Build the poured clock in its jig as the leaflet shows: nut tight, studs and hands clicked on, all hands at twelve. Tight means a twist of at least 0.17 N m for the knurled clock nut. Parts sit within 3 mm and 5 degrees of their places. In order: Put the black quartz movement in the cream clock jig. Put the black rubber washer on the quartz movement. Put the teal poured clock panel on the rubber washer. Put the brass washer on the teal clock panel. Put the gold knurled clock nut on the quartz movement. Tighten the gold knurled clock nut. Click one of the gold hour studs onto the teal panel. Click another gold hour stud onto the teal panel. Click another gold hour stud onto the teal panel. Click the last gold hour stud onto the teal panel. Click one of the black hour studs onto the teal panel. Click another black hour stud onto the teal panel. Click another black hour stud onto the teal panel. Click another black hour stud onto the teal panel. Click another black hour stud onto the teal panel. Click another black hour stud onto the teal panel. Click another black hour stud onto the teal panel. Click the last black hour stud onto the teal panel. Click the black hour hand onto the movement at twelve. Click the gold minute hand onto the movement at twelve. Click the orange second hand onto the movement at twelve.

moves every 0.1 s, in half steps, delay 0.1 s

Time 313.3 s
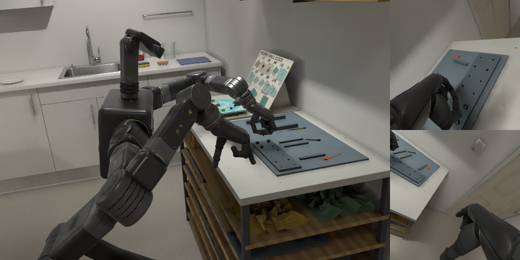C520 R520610483500600501600500509065t515491624i515599626m507544574r490540566l479539560e455598424 L559637598501600500402501521002t518466606i518443607m507455562r490457556l478458551e494597672

L484496611500476500500
L482498612500476500500
L483498609501478502500
L484498611501478502500e432500542
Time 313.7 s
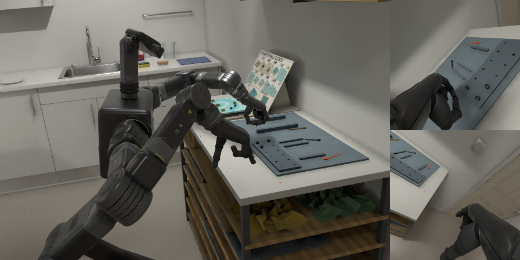C520 R520610483500600501600500509065t515491624i515599626m507544574r490540566l479539560e455598424 L555636621501600500400501504002t518466606i518443607m507455562r490457556l478458551e481597684

L483498609500478500500e433500536
L483498609500476500500e434500531
L484498608500476500500
L485498610500478500500
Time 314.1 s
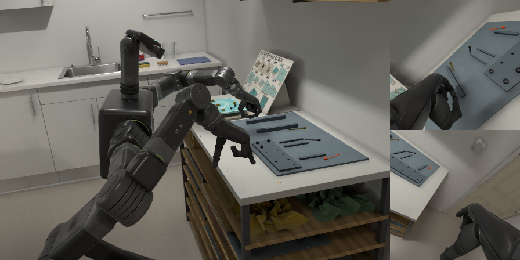C520 R520610483500600501600500509065t515491624i515599626m507544574r490540566l479539560e455598424 L552636645500600500401500487002t518466606i518443607m507455562r490457556l478458551e466598692

L483500609501478502500t500494498i502508495
L484498608503476501500
L484500608502476499500
L484500608500478500500
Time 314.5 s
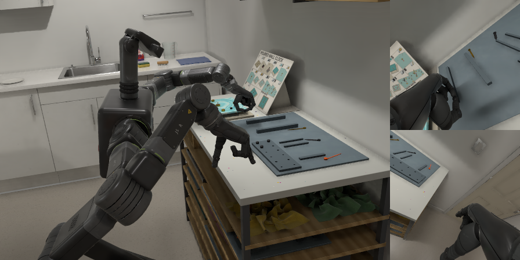C520 R520610483500600501600500509065t515491624i515599626m507544574r490540566l479539560e454598424 L548636668500600500405500470002t517466606i519443607m507455562r490457556l478458551e455599696

L484498611500478500500
L484498608500478500500
L484498608502476499500
L484498608502476499500
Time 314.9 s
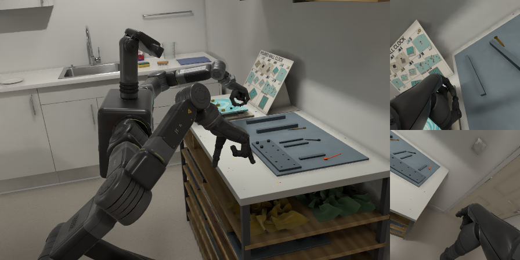C520 R520610483500600501600500509065t515491624i515599626m507544574r490540566l479539560e454598424 L545636691500600500411500455002t517466606i519443607m507455562r490457556l478458551e447600698

L484498608500476500500
L484498608501478502500
L484498608503478501500
L485500605502478499500e506496501
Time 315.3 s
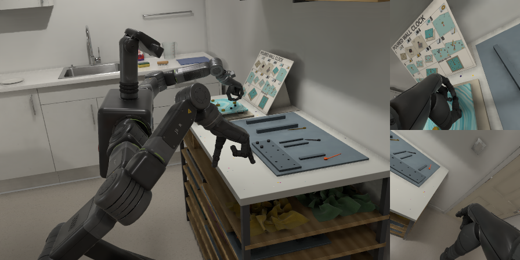C520 R520610483500600501600500509065t515491624i515599626m507544574r490540566l479539560e454598424 L542636715500600500420500440002t517466606i519443607m507455562r490457556l478458551e444600698

L484500608502476499500e509492499
L485506602502478499500
L487516594502480499500
L489528574501484502500
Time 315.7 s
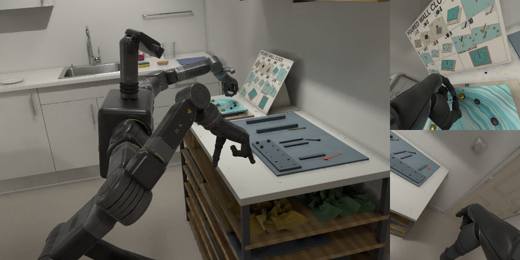C520 R520610483500600501600500509065t515491624i515599626m507544574r490540566l479539560e455598424 L539636737500600500430500428002t517466606i519443607m507455562r490457556l478458551e446599698

L493532545503490501500
L498524518502494499500
hold
L501500497
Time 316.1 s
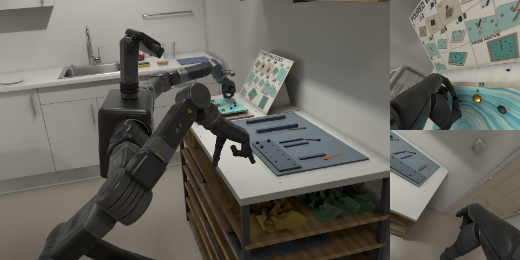C520 R520610484500600501600500509065t515491624i515599626m507544574r490540566l479539560e455598424 L537643749500600500437500422002t517466606i519443607m507455562r490457556l478458551e450600697

hold
hold
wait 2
L502498496
hold
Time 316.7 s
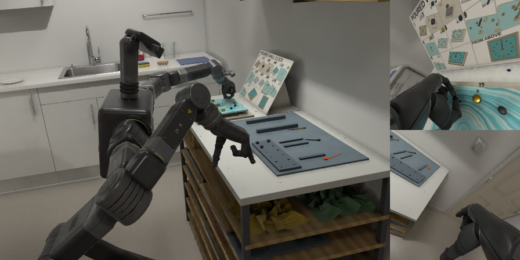C520 R520610483500600501600500509065t515491624i515599626m507544574r490540566l479539560e455598424 L537643749500600500437500422002t517466606i519443607m507455562r490457556l478458551e450600697

hold
hold
L497502499
L494508502
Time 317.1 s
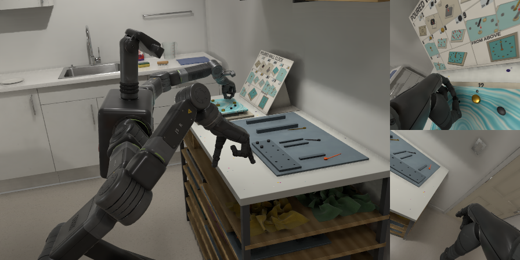C520 R520610483500600501600500509065t515491624i515599626m507544574r490540566l479539560e455598424 L537643748500600500437500422002t517466606i519443607m507455562r490457556l478458551e450600697

L495512503
L498510501
L499508498
L501506497
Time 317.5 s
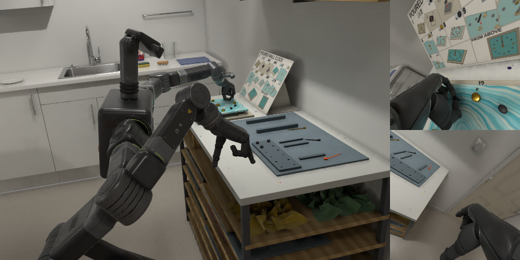C520 R520610484500600501600500509065t515491624i515599626m507544574r490540566l479539560e455598424 L537646749500600500437500422002t517466606i519443607m507455562r490457556l478458551e449601697

L499504498
L499502498
L499500498
hold
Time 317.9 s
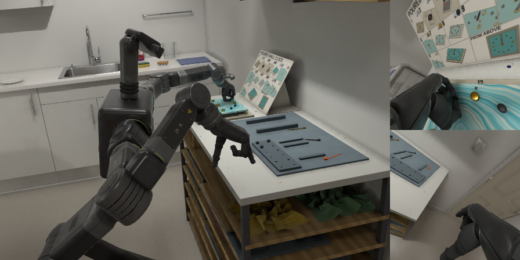C520 R520610483500600501600500509065t515491624i515599626m507544574r490540566l479539560e455598424 L536647749500600500437500422002t517466606i519443607m507455562r490457556l478458551e449601697

hold
L500500500
L500504500t502494498
L501504497
L501504497
hold
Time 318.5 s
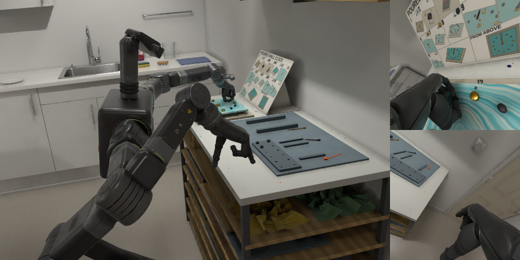C520 R520610483500600501600500509065t515491624i515599626m507544574r490540566l479539560e455598424 L537648749500600500437500422002t518466606i519443607m507455562r490457556l478458551e449601697

hold
L500500500
L500498500
L499494498
L499492498
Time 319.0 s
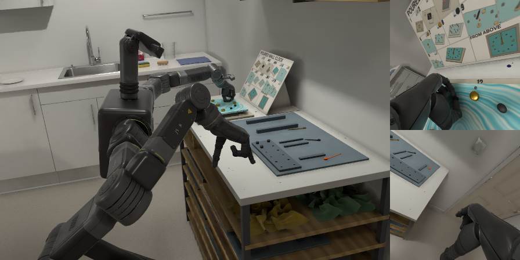C520 R520610483500600501600500509065t515491624i515599626m507544574r490540566l479539560e455598424 L536648749500600500437500422002t518466606i519443607m507455562r490457556l478458551e449601697

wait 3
L501496497t500497499i500504498
L501498497t500500499i500501500
Lt500501500i500499500
L501494497t500502500i500498500
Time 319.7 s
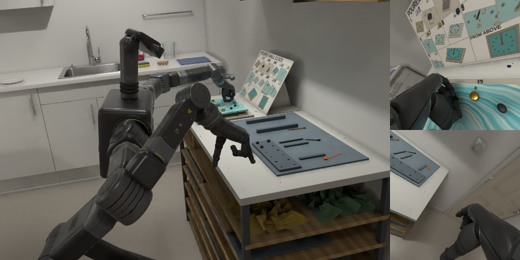C520 R520610483500600501600500509065t515491624i515599626m507544574r490540566l479539560e455598424 L536648749500600500437500422003t518467607i519443608m507455562r490457556l478458551e449601697

L501478494t500503500i500497499
L501458487500502500500t500503501i500497500
L504446459500504500500t500502500i499496500m500501503r500501502l500501501
L508446428500508500500i499496501m500501506r501503503l501502505
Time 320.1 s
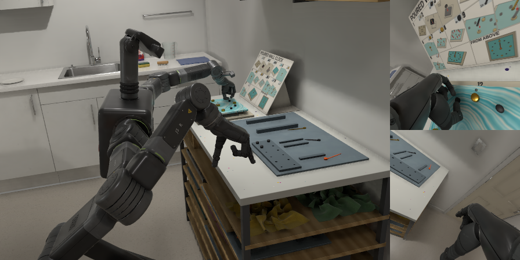C520 R520610484500600500600500509065t515491624i515599626m507544574r490540566l479539560e455598424 L537642747501600500436500423008t518470607i519439607m507455562r490457556l478458551e449600697

L512462404500510500500t500500499m500500507r500501505l500501503
L515480390501510502500m500500506r500501503l501502505
L517494386499512503500m499500506r500499505l501501504
L516500385498512501500r500501505
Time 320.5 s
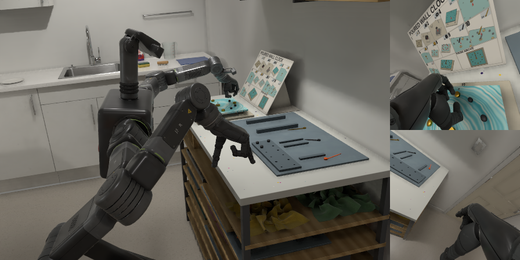C520 R520610483500600501600500509065t515491624i515599626m507544574r490540566l479539560e455598424 L540636723500600501430501428009t518470606i518436608m507456571r490459561l478461557e445600698

L516500385498512501500r500501505e503494501
L518500384498512501500m500500501l500500502
L517498386498512501500
L516500385498512501500l500500501
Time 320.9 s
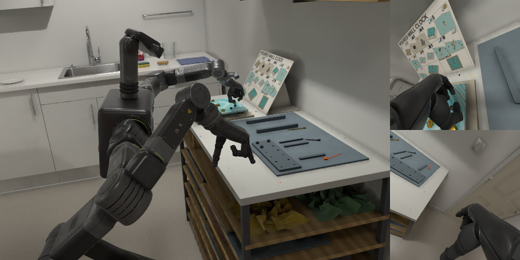C520 R520610483500600501600500509065t515491624i515599626m507544574r490540566l479539560e455598424 L543636702500600501425501434009t518470606i518436608m506456574r490460566l479461559e446599698

L517498386500512500500
L515498388500510500500
L515498388498510501500e546490489
L516498385498512501500
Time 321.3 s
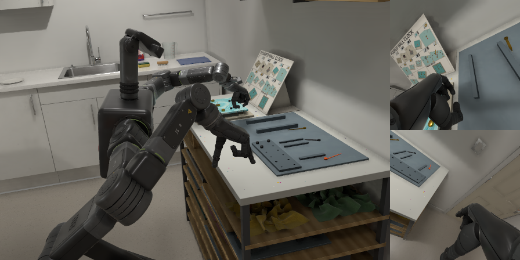C520 R520610483500600501600500509065t515491624i515599626m507544574r490540566l479539560e455598424 L546636678500600501420501440009t518470606i518436608m506456574r490460566l479461560e453599696

L517498386500512500500
L516500385500512500500
L515500388498512501500
L515500388498512501500
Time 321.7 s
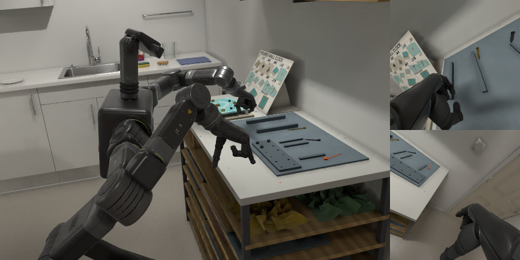C520 R520610483500600501600500509065t515491624i515599626m507544574r490540566l479539560e455598424 L549636654500600501415501447009t518470606i518436608m506456574r490460566l479461560e466598692

L515498388500512500500e574490459
L514498389500510500500e574486452
L515498388500510500500
L514498386499512498500
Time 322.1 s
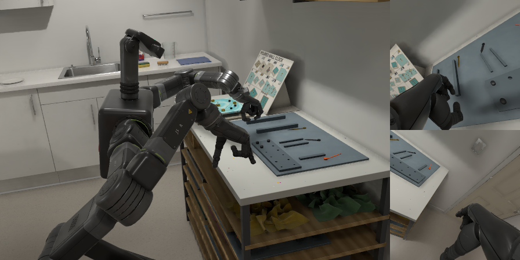C520 R520610483500600501600500509065t515491624i515599626m507544574r490540566l479539560e455598424 L553636630500600501411500454009t518470606i518436608m506456574r490460566l479461560e481596684

L514502389500512500500
L514508393498512501500e565498431
L512530401498510501500e555506438
L511548421499508498500e541518449
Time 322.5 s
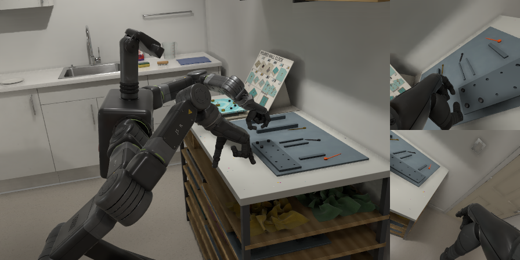C520 R520610483500600501600500509065t515491624i515599626m507544574r490540566l479539560e455598424 L556637606500600500408500462009t518470606i518436608m506456574r490460566l479461560e497596670

L504552452
L501544480
L498526497
hold
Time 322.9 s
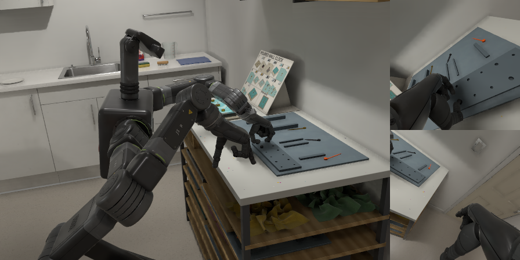C520 R520610483500600501600500509065t515491624i515599626m507544574r490540566l479539560e455598424 L557648597500600500407500464009t518470606i518436608m506456574r490460566l479461560e503600662

hold
hold
hold
L499498503
L499498506
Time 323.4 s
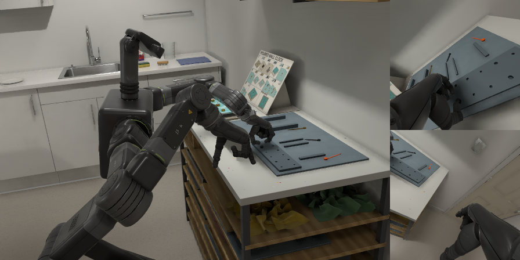C520 R520610483500600501600500509065t515491624i515599626m507544574r490540566l479539560e455598424 L557648597500600500407500464009t518470606i518436608m506456574r490460566l479461560e503601662

L497498507
hold
hold
hold
L499512503
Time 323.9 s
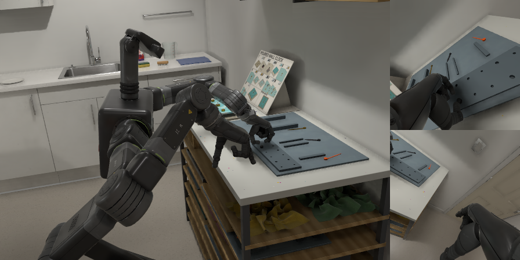C520 R520610483500600501600500509065t515491624i515599626m507544574r490540566l479539560e455598424 L557648598500600500407500464009t518470606i518436608m506456574r490460566l479461560e502601662

L498524504
L498526504
L498516501
hold
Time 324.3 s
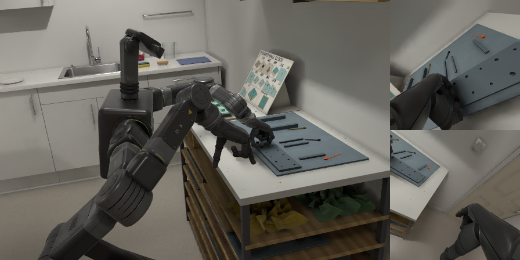C520 R520610483500600501600500509065t515491624i515599626m507544574r490540566l479539560e455598424 L557652598500600500407500464009t518470606i518436608m506456574r490460566l479461560e502603662

L498500501
hold
Li499500500
hold
hold
L497500502
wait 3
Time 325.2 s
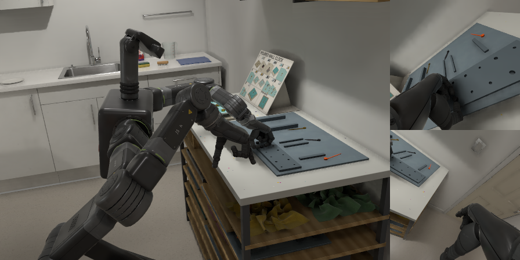C520 R520610483500600501600500509065t515491624i515599626m507544574r490540566l479539560e455598424 L557653598501600500407501464009t518470606i518436608m506456574r490460566l479461560e502604662

Lt500495500i501505500
hold
L498500501
Li500505500
L498500501t500503500
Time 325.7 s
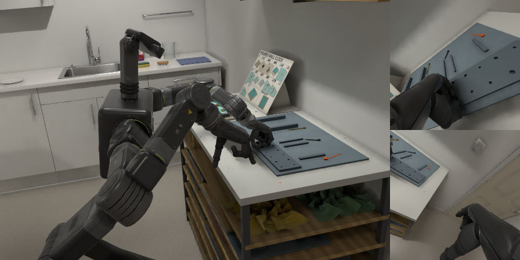C520 R520610483500600501600500509065t515491624i515599626m507544574r490540566l479539560e455598424 L557653598501600500407501464003t518466606i519440608m506456574r490460566l479461560e502604662

Lt500502500i500501500
L498500501t500498498i500502498m500500499r500500498l500500499
L498496501t501494497i501505497m500500497r500500497l501500497
L498492501t501493497
